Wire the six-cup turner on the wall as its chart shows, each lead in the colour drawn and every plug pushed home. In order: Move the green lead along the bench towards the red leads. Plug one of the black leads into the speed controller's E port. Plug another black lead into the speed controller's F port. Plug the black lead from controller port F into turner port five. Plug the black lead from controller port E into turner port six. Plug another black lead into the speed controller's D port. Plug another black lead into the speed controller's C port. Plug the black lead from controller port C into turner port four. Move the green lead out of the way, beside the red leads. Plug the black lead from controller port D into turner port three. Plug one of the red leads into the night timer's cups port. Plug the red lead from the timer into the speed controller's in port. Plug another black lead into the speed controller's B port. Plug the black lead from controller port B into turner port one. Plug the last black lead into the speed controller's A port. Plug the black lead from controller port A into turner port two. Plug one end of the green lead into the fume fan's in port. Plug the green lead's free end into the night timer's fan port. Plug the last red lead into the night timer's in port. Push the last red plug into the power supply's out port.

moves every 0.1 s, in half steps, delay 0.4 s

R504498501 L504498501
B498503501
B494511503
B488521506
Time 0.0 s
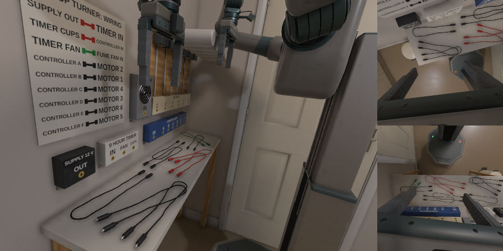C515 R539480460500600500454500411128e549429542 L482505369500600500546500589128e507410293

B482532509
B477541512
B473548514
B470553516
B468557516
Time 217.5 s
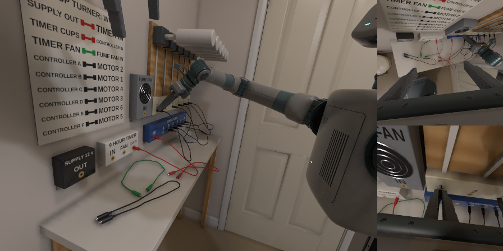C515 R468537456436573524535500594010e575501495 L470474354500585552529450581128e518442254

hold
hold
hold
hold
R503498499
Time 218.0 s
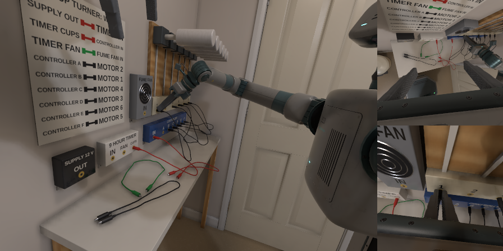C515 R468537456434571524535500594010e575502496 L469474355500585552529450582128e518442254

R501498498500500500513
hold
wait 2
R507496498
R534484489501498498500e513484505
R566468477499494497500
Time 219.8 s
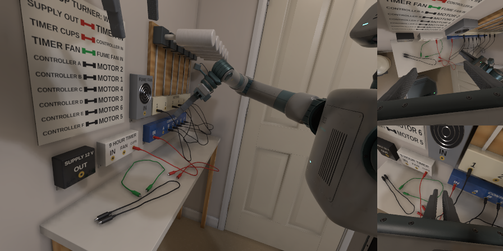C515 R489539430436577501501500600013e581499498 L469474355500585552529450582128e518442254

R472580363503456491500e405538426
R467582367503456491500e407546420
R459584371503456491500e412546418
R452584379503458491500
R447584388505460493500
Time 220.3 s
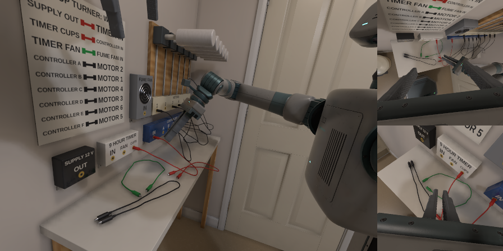C515 R484557400446582483470500595013e561506486 L469474354500585552529450582128e518442254

R448580403504464495500
R454578420504470495500
R468572446503478497500
R482562468
R492542487499494502500
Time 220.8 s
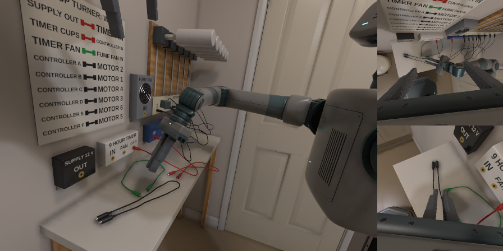C515 R475575374460587471442500581013e542515468 L469474354500585552529450582128e518442254

R499520497499498502500
hold
hold
hold
hold
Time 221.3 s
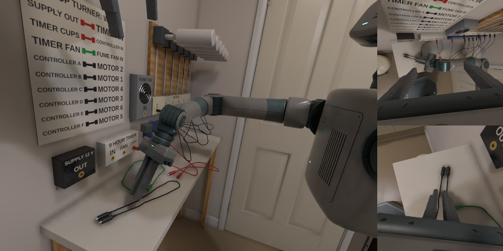C515 R468590362467588467430500571013e534525457 L469474354500585552529450581128e518442254

hold
R501496503
R503496503
hold
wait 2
R484506486
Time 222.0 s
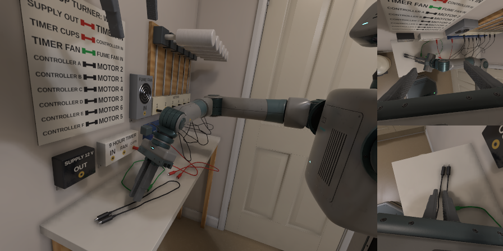C515 R468591362467588467430500571013e534525457 L469474354500585552529450581128e518442254

R468514470
R461526461
R466534465
R478536477
R491534488e492518480
hold
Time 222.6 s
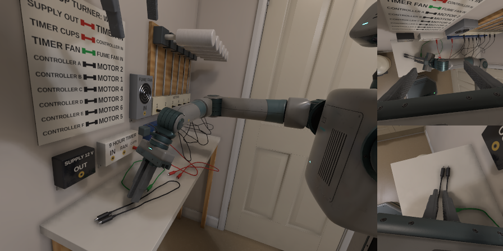C515 R466592360467588467430500571013e533526454 L469474354500585552529450581128e518442254

R502510501
hold
hold
R502502501500500500487
hold
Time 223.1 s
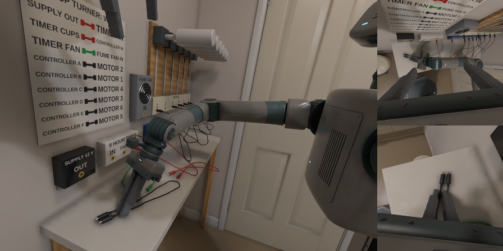C515 R461599355467588467430500571013e530530448 L469474354500585552529450581128e518442254

hold
hold
hold
hold
R516486502
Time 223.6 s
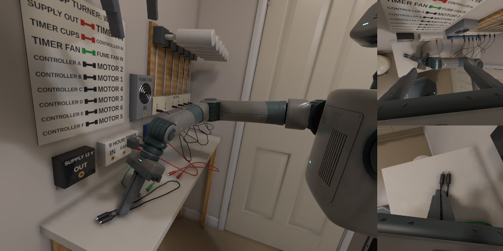C515 R461599355467588467430500571002e530529448 L469474354500585552529450581128e518442254

R533472503
R556470505
R566482506
R560504504
R543518505
R525518502
R513510500500500500513
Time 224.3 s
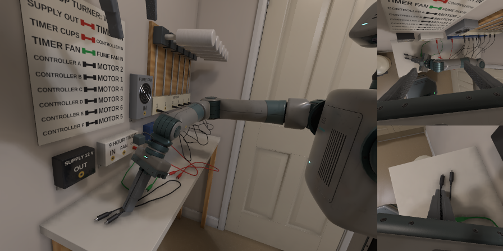C515 R468595356466588467430500571002e532527452 L469474354500585552529450581128e518442254

R506500502500500500500
R504498501
hold
R502494501
R505474504
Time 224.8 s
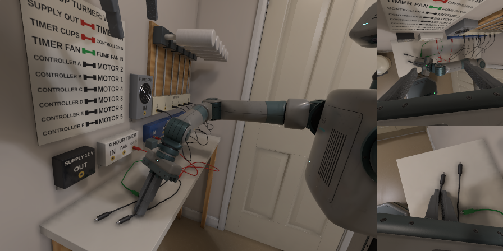C515 R473598356466588467430500571016e533529454 L469474354500585552529450581128e518442254

R509452510
R513442511
R513446511
R508464507
hold
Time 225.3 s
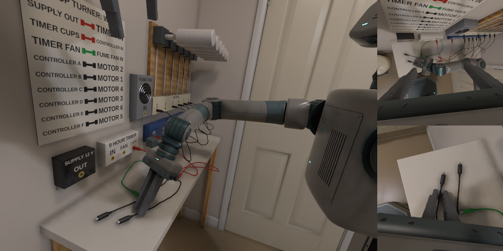C515 R473596356467588467430500571015e533529454 L469474354500585552529450581128e518442254

R504494501
hold
hold
hold
R489486500496500505511
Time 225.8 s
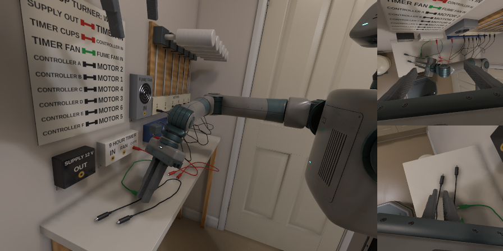C515 R475588358467588467430500571015e534523457 L469474354500585552529450581128e518442254

R470476500490498511500
R449484501483498517500e514524520
R435500502477496522500e519544524
R432514501477496524500e519556519
R436516501477498522500
R447514500481498519500
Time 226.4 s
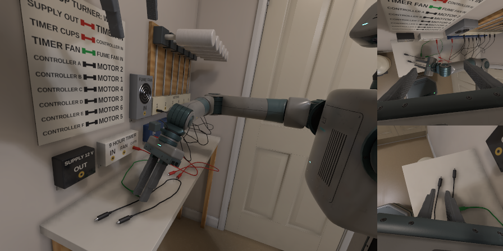C515 R472586358464586464429500571026e535523457 L469474354500585552529450581128e518442254

R460508500485498514500
R476504502
R491502501495500507500
hold
hold
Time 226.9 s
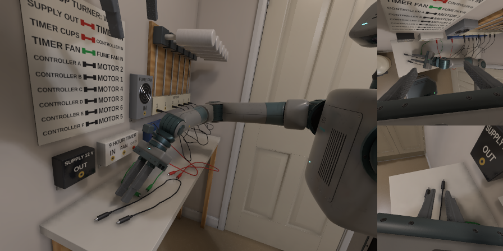C515 R458589358453573450427501569026e538535461 L469474354500585552529450581128e518442254

hold
hold
R485506482
R470516466
R462526457
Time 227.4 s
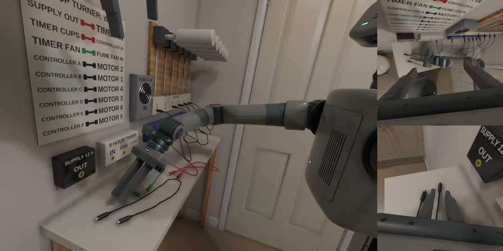C515 R456589358451570449427500569026e539536461 L469474354500585552529450581128e518442254

R467534463500500500500
R479534476
R491532488500500500500
R499520497
hold
hold
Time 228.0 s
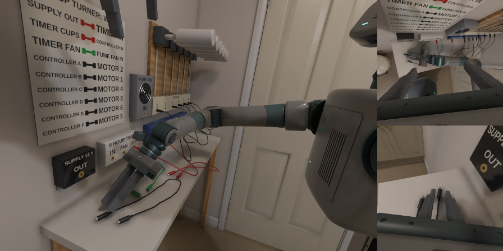C515 R451593352451571448427500569026e535539454 L469474354500585552529450581128e518442254

hold
R504498501500500500473
hold
hold
hold
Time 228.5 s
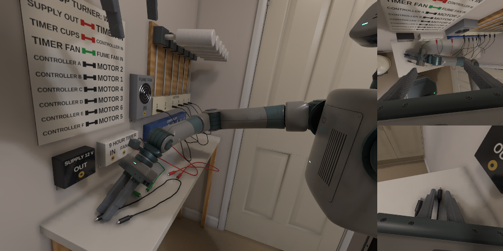C515 R449597350452571448427500569026e534542451 L469474354500585552529450581128e518442254

hold
R502498501
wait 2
R506472500e497480503
R516442497500504500500e495466507
R537408496500512500500e497448516
R563392497503518497500
R587390512506524494500
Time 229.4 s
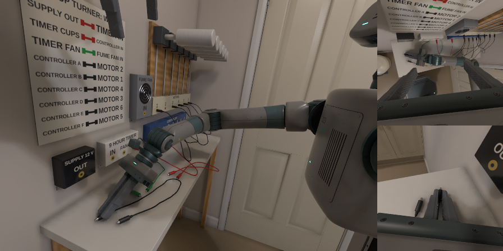C515 R449597350452571448427500569011e534542451 L469474354500585552529450581128e518442254

R604394531510526489500
R617404548512528483500
R624410557514528479500e514406533
R626414564514528478500e518400532
R626418570514530478500e522402529
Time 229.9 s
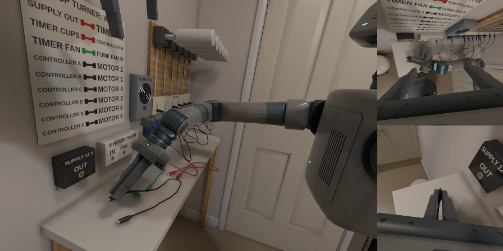C515 R460579351448573455435500576011e534532455 L469474354500585552529450581128e518442254

R618428587511530481500e536416542
R607440606509530482500e551432559
R588458629505530487500e572456583
R574476645503530491500e588478597
R560490653502530494500e603492605
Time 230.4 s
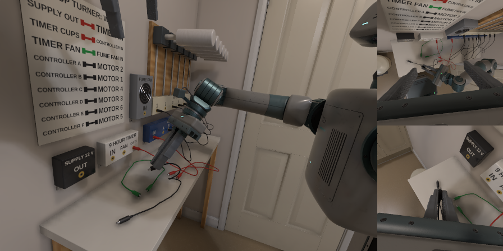C515 R484560363450582473452500588011e538513462 L469474354500585552529450581128e518442254

R554496657501530496500e612502602
R550500658501528498500e624510599
R549500660501528498500e632514594
R547500659501528498500e637516585
R548500657501528498500e643516576
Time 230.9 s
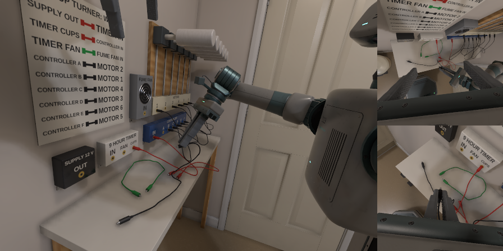C515 R501553390451586486472500596011e553504479 L469474354500585552529450581128e518442254

R548500657503528499500e642520566
R546500657502530501500e646518556
R533504656501530503500
R515512654502532507500
R473528641504534514500
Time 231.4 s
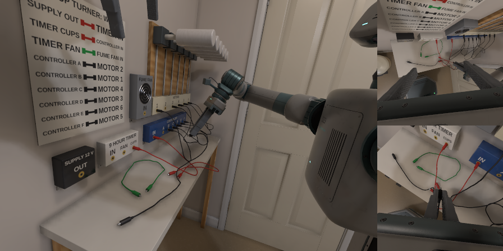C515 R511553427450587496494501600011e587507502 L469474354500585552529450581128e518442254

R433542623505534523500
R399556598507532528500e491546501
R383560577508528531500e462546493 Le497502503
R384556558509524529500e446544489
R394550547509518522500
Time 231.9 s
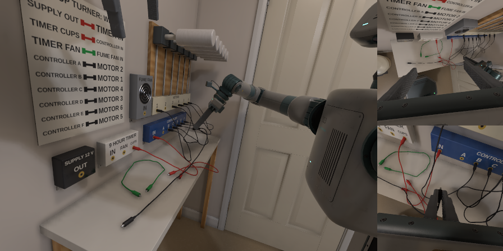C515 R513556456446584507515501599011e608511508 L470474355500585552529450581128e518442254

R411540534505510515500
R431530526503506510500
R455516512502502505500
R478506503
hold
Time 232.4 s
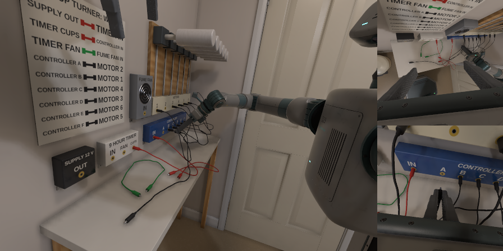C515 R488569472435572523533500594011e601522507 L469474355500585552529450582128e518442254

hold
hold
hold
hold
hold
R499498496
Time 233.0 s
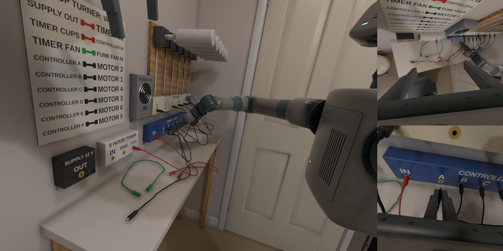C515 R482572474434571524534500594011e598524506 L469474354500585552529450581128e518442254

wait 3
R494496500
R486496504499500502500
R479496505
R478498507
R476498508
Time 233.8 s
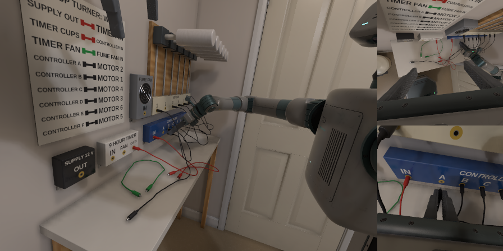C515 R482572474434571524534500594011e597524505 L469474355500585552529450581128e518442254

R473496510
R471496511e479492495
R469496510e476494491 Le495502507
R471498509
R478498507
